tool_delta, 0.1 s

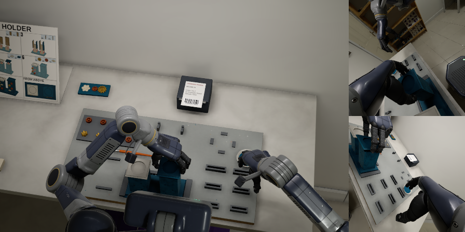R 206 1426 795, 0 100 0, -34 0 94, 83, tips 15 -2 124, 24 95 126, 7 96 125, -10 40 66, -22 39 59. L -38 1439 838, 4 100 -2, -98 5 18, 66, tips 15 -6 125, 24 -87 126, 7 -87 125, -10 -41 58, -21 -38 54. Base. Camera 1621, -1 81 58, 100 2 0

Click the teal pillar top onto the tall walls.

R500500500500500500501t500500500i500501500m500500500l500500500 L500501504500500500486t501480499i499511500m500510499r500500499l501500500 B500500500
